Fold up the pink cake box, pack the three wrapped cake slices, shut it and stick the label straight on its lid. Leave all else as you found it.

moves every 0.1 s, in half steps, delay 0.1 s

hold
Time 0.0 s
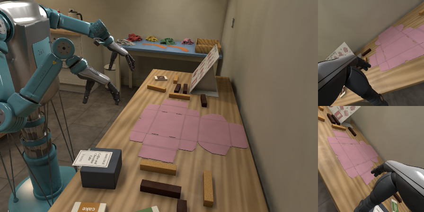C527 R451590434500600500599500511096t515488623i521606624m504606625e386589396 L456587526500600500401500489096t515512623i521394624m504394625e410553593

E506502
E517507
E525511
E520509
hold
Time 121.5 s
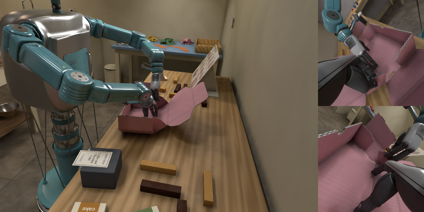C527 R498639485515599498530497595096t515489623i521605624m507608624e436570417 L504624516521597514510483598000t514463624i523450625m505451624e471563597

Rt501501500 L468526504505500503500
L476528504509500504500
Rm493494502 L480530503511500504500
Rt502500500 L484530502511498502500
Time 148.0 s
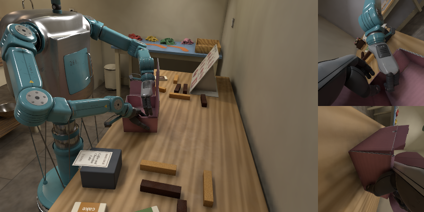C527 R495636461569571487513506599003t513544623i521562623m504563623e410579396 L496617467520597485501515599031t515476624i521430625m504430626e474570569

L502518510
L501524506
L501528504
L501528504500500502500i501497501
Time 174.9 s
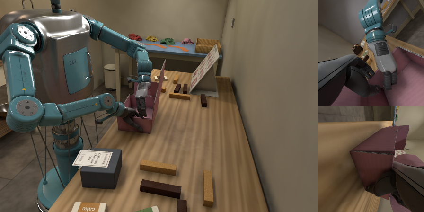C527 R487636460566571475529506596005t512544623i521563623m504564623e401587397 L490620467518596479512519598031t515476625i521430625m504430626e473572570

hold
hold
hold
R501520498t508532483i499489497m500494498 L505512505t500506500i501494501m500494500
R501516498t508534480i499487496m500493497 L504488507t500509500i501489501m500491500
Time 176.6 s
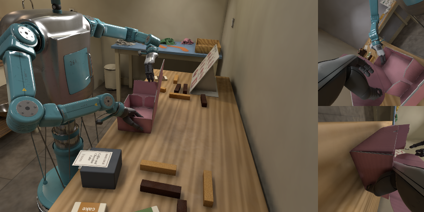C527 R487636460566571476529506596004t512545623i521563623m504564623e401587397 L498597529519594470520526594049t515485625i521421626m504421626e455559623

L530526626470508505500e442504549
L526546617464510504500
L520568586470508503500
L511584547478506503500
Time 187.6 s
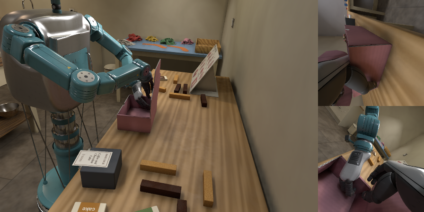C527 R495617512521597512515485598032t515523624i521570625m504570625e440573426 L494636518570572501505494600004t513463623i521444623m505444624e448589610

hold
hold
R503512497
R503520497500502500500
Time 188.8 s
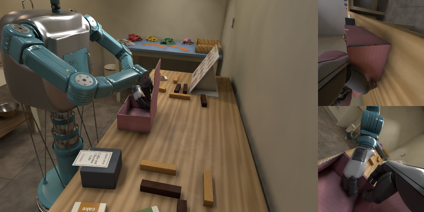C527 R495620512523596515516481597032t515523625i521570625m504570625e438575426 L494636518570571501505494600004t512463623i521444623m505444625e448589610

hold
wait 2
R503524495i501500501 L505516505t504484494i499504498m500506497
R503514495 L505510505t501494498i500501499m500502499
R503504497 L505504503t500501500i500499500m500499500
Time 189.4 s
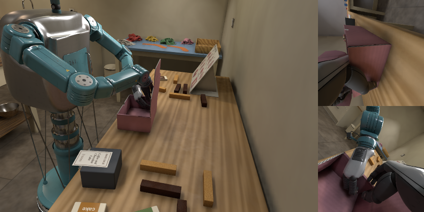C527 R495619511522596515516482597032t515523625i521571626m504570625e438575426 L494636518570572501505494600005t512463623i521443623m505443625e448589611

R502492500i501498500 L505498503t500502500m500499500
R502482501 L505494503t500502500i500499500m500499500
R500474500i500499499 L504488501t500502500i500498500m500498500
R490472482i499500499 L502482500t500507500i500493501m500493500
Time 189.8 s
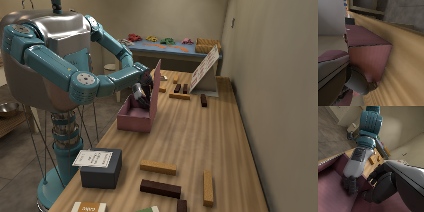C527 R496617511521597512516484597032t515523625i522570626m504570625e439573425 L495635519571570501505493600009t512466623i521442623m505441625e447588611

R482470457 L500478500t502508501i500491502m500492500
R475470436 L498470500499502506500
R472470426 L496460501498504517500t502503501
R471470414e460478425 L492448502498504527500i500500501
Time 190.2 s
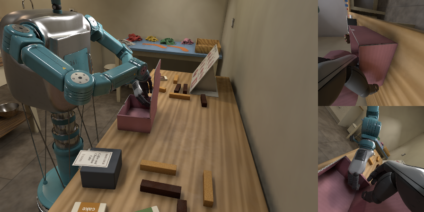C527 R491610501522597512516485597032t515523625i521570625m504570625e434570414 L495630519569572500506494600025t514473624i521433625m505433625e450584613

R469472405e451474423 L486438501498504533500t501500500
R468470399 L484434504497506538500t501500500
R467472397500502502500 L485434508495504540500
R468480392500512510500 L487438530490490544500
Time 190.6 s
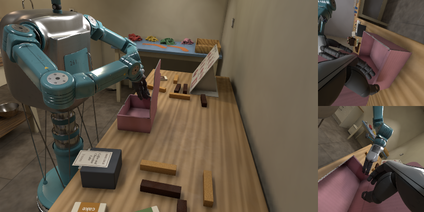C527 R485603481522597512516484597032t515523625i521570625m504570625e422565398 L491617519549587496511499599025t515473624i521433625m505433625e456572615

R469486386504522518500 L488442554486476546500i500499500
R468488382505528519500 L488444571483468549500
R468490384505530519500 L488446573482468547500
R473494406504524518500 L492458562485472539500
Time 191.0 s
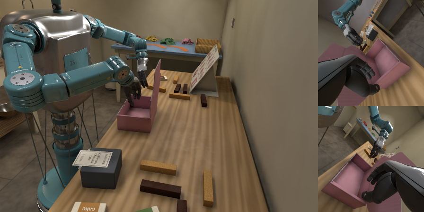C527 R477600456513598512534484593032t515523625i521570625m504570625e405561386 L487604531519598491492510599026t515473624i521433626m505433625e450562627

R482496434503518514500e458480477 L496472544490480529500
R492498465 L497486523495490515500
R499500488
hold
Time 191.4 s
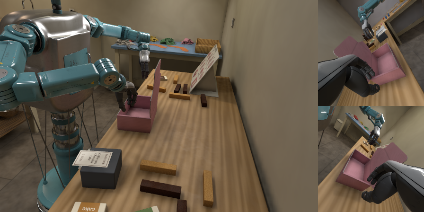C527 R474599444507599513545486588032t515523625i521570625m504570625e399558383 L486599539504599486478514596026t515473624i521432626m505433625e446558631

hold
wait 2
L500502500
R498502500
hold
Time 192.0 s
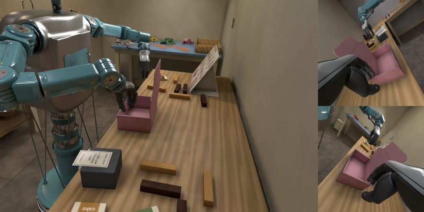C527 R474599444507599512545486588032t515523625i521570625m504570625e399558383 L486599539503599487478514597026t515473624i521432626m505433625e446558631

hold
hold
R507504476500518502500t500495500i500506500m500506500 L507506529500488502500t500506500i500494500m500494500
R512510448501538504500t500489500i500512500m500511500 L514510558501476504500t500512500i500489500m500488500
R517512424501556504500t501484500i500516500m500516500 L520512586503464503500t500517500i500484500m500484500
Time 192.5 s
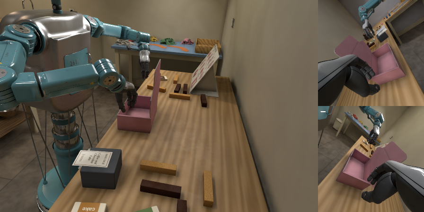C527 R475600441507599512553486584037t515521625i521573625m504573625e396558381 L487600543503599487472513595031t515476624i521430626m505430625e441555634

R521514409499566504500t501482500i500518500m500517500 L526514601503458503500t500518500i500483500m500482500
R524516402499570504500t500482500i500517500m500517500 L530518608503456503500t500519500i500482500m500482500
R524518402501570504500m500512500 L530518608503454503500t500519500i500482500m500482500
R524518402501572506500 L530516608503454503500t500518499i500486500m500482500
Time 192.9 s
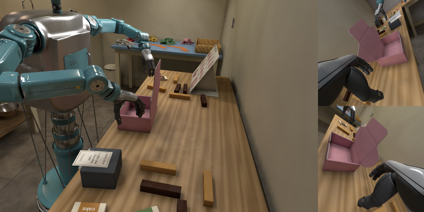C527 R479603421508599509586489550079t515500625i521594626m504593625e387555379 L492603564504599490444511582074t515498625i521408626m504408625e428545641

R524516402499572506500 L530516608503454503500i500490498
R526516401499572504500 L530518608503454503500
R526516403499572504500 L530518608505454503500
R525518406499570506500e517504504 L529516604505456503500
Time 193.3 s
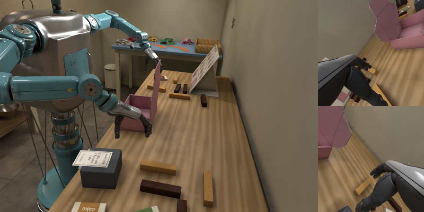C527 R485607400508600505600492500086t515496625i521597625m504597625e387555379 L499607587504600493420508559096t515512623i521398625m504394625e421537643

R523518408499570506500e529506508 L528516600503456503500e486494501
R523518414499570504500e535512510 L526520592503456503500
R522522419499568504500 L525524589503458503500
R524532412499564504500 L527534598503458505500
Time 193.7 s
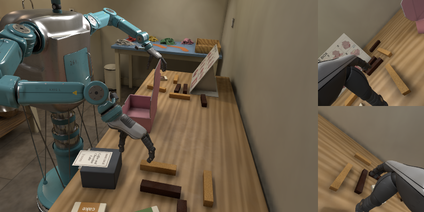C527 R489611381505600502587496451086t515496625i521597625m504597625e394558381 L504611608503600496405504530096t515512623i521398626m504393625e419536644

R528542401499564504500 L532542610503460503500
R527548399499566506500 L533548611505458503500
R525548408499564506500 L529548604505458503500
R520542427499554504500 L522540583503466503500
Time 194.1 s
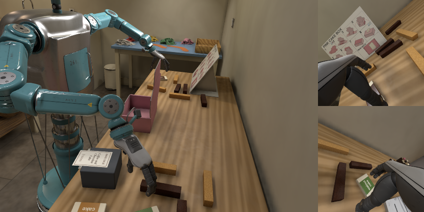C527 R494620360502600501554500416086t515496625i521597625m504597625e410563388 L511620631501600499400501499096t515512623i521398626m504393625e423540643

R515530449499538502500 L516528558502476501500
R509516475499520502500 L509514529502488500500
L502504510
hold
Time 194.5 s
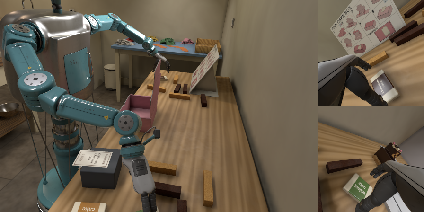C527 R497625350500600500533500406086t515496625i521597625m504597625e419564395 L513625642500600500401500485096t515512623i521398626m504393625e425543643

hold
R500500500500500500500
R500500500
L501498498
hold
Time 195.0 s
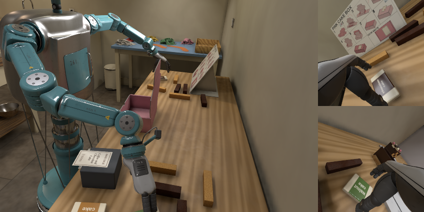C527 R497625350500600500533500406086t515496625i521597625m504597625e419564395 L513625642500600500401500485096t515512623i521398626m504393625e425543643

hold
hold
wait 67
R503520497500498500500 L500520500
R507538494500496500500 L500538500
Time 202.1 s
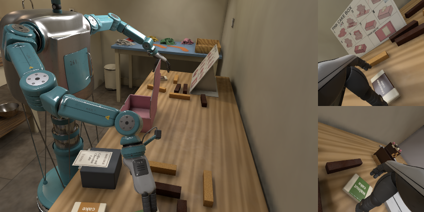C527 R497626350500600500534500406086t515496625i521597625m504597625e420565396 L513626641500600500401500485096t515512623i521398626m504393625e426544642

R507546496500496500500 L500546498500502500500
R505544497 L500544500
R501540498 L498542500
R500534500 L500534502
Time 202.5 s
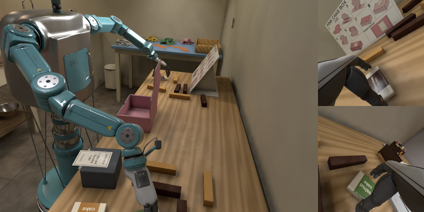C527 R498636349500600500535500407086t515496625i521597625m504597625e424568401 L513636641500600500401500486096t515512623i521398626m504393625e428548641

R500522500 L500520500
R500508500 L500508500i500495499
hold
hold
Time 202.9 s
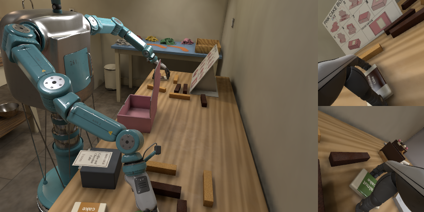C527 R498638350500600500535500406086t515496625i521597625m504597625e426569403 L513638641500600500401500486096t515512623i521395624m504393625e429550641

Li500499500
hold
hold
hold
hold
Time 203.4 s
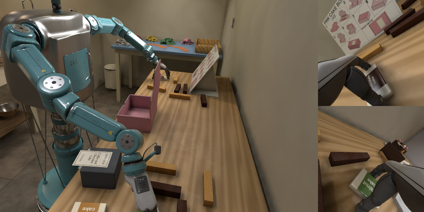C527 R498638350500600500535500406086t515496625i521597625m504597625e426569403 L513638641500600500401500486096t515512623i521394624m504393625e429550641

Rt500503500i500496500m500496500 Lt500491501i500504501m500504500
Rt500504500i500495500m500495500 Lt500490501i500505501m500505500
Ri500495500m500495500 Lt500491501i500506501
Rt500503500i500495500m500495500 Lt500499501i500502501m500505500
Rt500503500i500495500m500495500 Lt500496501i500503501m500501500
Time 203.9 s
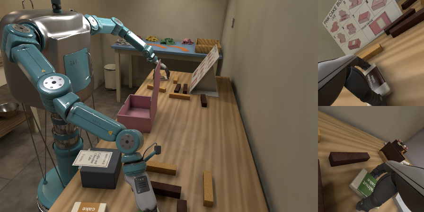C527 R498638350500600500535500406077t515500625i521592625m504592625e426569403 L514638641500600500401500486093t515506624i521398625m504398625e429550641

Rt500503500i500495500m500495500 Lt500491501i500505501m500501500
Rt500503500i500495500m500495500 Lt500486501i500507501m500501500
Rt500503500i500495500m500495500 Lt500488501m500502500
Rt500503500i500495500m500495500 Li500507502m500503501
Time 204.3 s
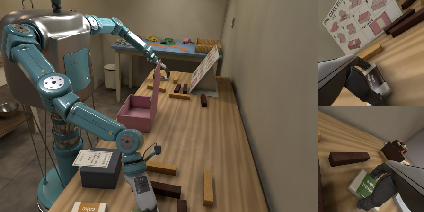C527 R498638350500600500535500406067t515504625i521586625m504586625e426569403 L513638641500600500401500486090t515503624i521398625m504398625e429550641

Rt500500499i500495500m500495500 Lt501491501
Rt500501500i500499500m499500500
Rt500506500i500498500m500500499
R500490500t500510501i500497500 L500490500
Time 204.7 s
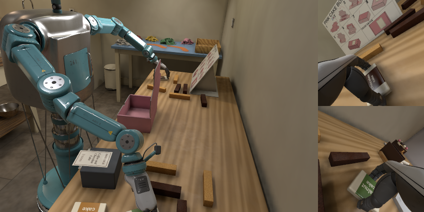C527 R498638350500600500535500406066t515503624i521584625m504584625e426569403 L514638641500600500401500486090t515503624i522398625m505398626e429550641

R500464500t500508501m500498500 L500464500
R499434502t501508500i500494500m500496500e467472456 L500434498
R496414509m500495500 L499412496
R489414521500494500500 L497412488500502500500
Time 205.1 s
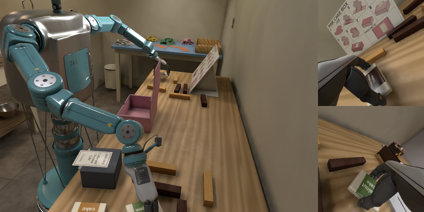C527 R498626350500600500535500406063t515505625i521583626m504584625e420564395 L513626641500600500401500486090t515503624i522398625m505398626e426544642

R481432548500474500500 L493432479500510500500
R467456576500456500500 L490454467500520500500
R455476603502442501500 L487472456500526502500
R449486621502436501500 L488482447498528500500
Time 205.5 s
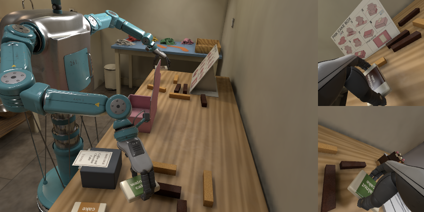C527 R491615365500600499560499420063t515505624i521583626m504583625e403561385 L511615634500600501400500498090t515503624i522398625m505398626e421538643

R446490628502434501500e419478470 L487488444498528500500
R445492630502434501500e431476477 L487488444500528500500
R445492630502434501500e445478484 L485488444500528500500
R447492630502434501500 L485488444500528500500
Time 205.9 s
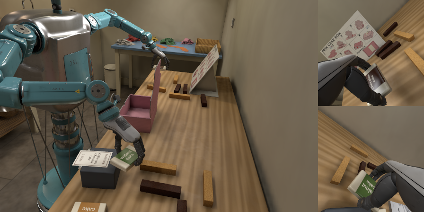C527 R480613392500600499590500457063t515505624i521583626m504583625e388556380 L508612622500600500402500519090t515503624i522398625m505398626e420537644

R450490629502432500500 L487486444500530500500
R457494631500430502500 L486486442498530500500
R468496635500428502500 L484486440498530500500
R484496640502426501500 L483488438500532500500
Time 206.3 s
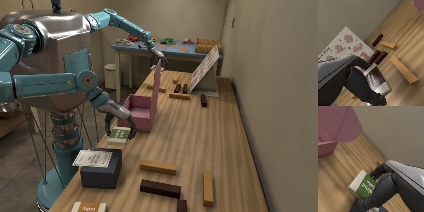C527 R470611420500600499600500506063t515505624i521583626m504583625e385555379 L505609610500600500408500540090t515503624i522398625m505398626e420536644

R502498639502426500500 L485486436500532500500
R516500636502424500500e584524525 L485486436500532502500
R526502634502424501500e599522536 L483486436499532502500
R531502632500426502500t499508500e608522548 L483484436498532500500
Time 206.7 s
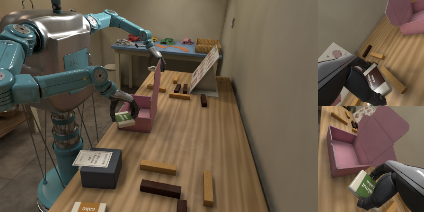C527 R472611449500600500582500557063t515505624i521583626m504583625e401561384 L502606596500600500421500561090t515503624i522398625m505398626e422538643

R532502634500426500500e611522562 L483484436500532500500
R531504632500426500500e611518576 L485486438500532500500
R532504628502428500500e605514588 L485486438498532500500
R530502618501434498500 L485488444498530500500
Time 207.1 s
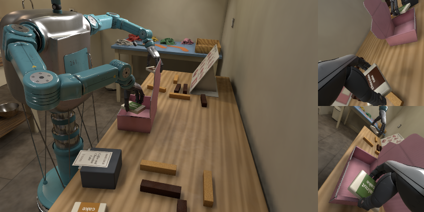C527 R479612477499600500540500591063t515505624i521583626m504583625e425564400 L498603583500600500437500578090t515503624i522398625m505398626e426542642

R522500593500448498500 L487490456500524500500
R515500562500464498500 L491492471500516500500
R507500529502482500500 L496496484
R502500508502496500500 Lt499491501
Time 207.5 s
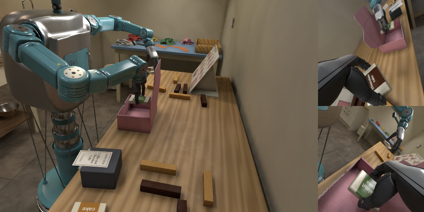C527 R483612492500600500513500599063t515505624i521583626m504583625e436566414 L496602576500600500448500585090t515503624i522398625m505398626e430545641

hold
hold
hold
hold
L499500502
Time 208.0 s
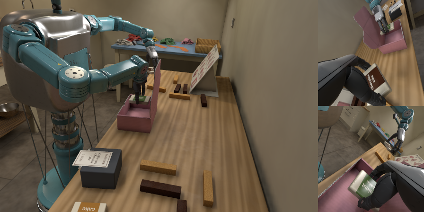C527 R483612492500600500513500599063t515505624i521583626m504583625e436566413 L496602576500600500447500585090t514503624i522398625m505398626e430545641

R501498498
Rt501508501m500498500
hold
R500500500 Lt501491501i499507501
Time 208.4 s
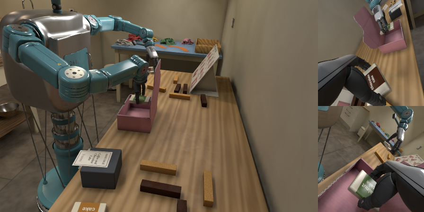C527 R483612492500600500513500599063t515505625i521583626m504583625e436566413 L496602576500600500447500585090t514503624i522398625m505398626e429545641

R500502500
R500520500
R500544502
R499564502
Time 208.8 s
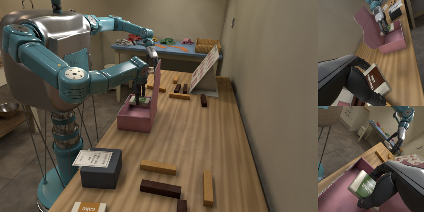C527 R483617492500600500514500599063t515505625i521583626m504583626e435568414 L496602576500600500447500585089t515503624i521399625m505398626e429545641

R499570502
R500572500
R500568500
R500554500e496518509
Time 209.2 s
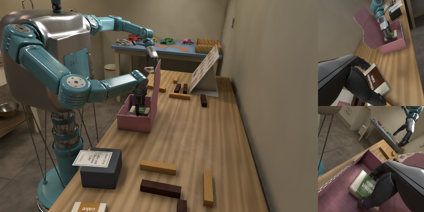C527 R483632492500600500513500599063t515505625i521583626m504583626e433575417 L496602576500600500447500585089t515503624i521399625m505398626e429545641

R500538500
R500520500
R498508500
hold
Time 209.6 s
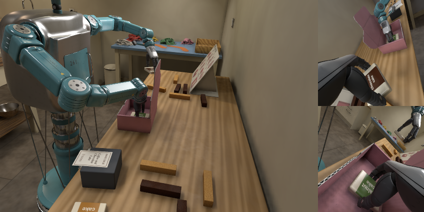C527 R483637492500600500514500599063t515505625i521583626m504583626e433577418 L496602576500600500447500585089t515503624i521399625m505398626e429545641

hold
Rt501507500i500496500
Rt500503500i500498500m500499500
Rt500499500i500501500m500501500
hold
Rt500498500i500502500m500502500
Rt500498500i500502500m500503500
Rt500496500i500504500m500504500
Rt500493500i500511500m500511500
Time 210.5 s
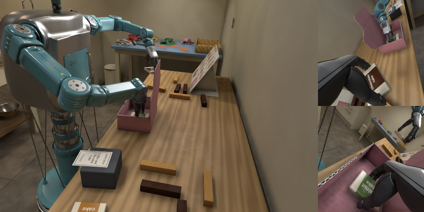C527 R483637492500600500514500599069t515502625i521585626m504586626e433577418 L496602576500600500447500585089t515503624i521399625m505398626e429545641

Rt500495500m500509500
Rt500498500
Rt500501500
R500480500
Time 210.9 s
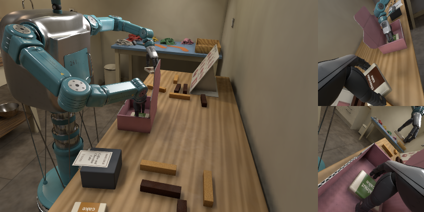C527 R483637492500600500514500599084t515497625i521596626m504595626e433577418 L496602576500600500447500585089t515503624i521399625m505398626e429545641

R500450500
R502422500
R502408500
R498404492 L500500498
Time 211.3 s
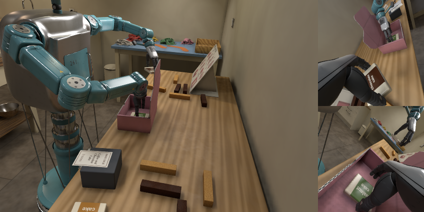C527 R483625492500600500514500599083t515498625i521596626m504596626e435571415 L496602576500600500447500585089t515503624i521399625m505398626e429545641

R495408479500504500500 L499500494
R489436445500522500500e474460444 L498502482500504500500
R483470410500544502500 L495502472500508500500
R477492384500558502500 L493504463500510500500
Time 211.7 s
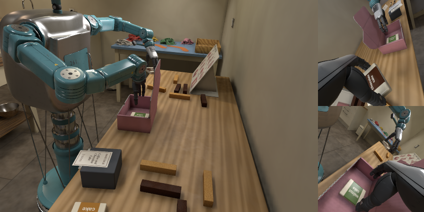C527 R481609484501600500525500597083t515498625i521596626m504596626e429563403 L496602574500600500449500586089t515503624i521399625m505398626e431546640

R474498373500562500500 L492504459500510500500
R475498368500562500500 L495504460500510500500
R474498366500560500500 L495504460500510500500
R474500366500560500500 L492506459500510500500
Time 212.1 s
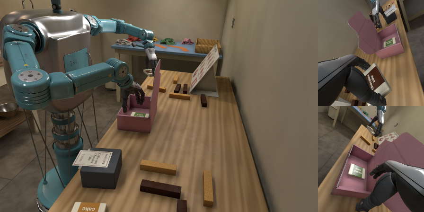C527 R476608456501600500565500576083t515498625i521596626m504596626e406560386 L495603565500600500456500590089t515503624i521399625m505398626e436551638

R474500366500562500500 L492506459500508500500e523516486
R472500367500562502500 L495504460500508500500e527512483
R474498366500560502500 L495504460500510500500
R474498366500560500500 L492506459500510500500
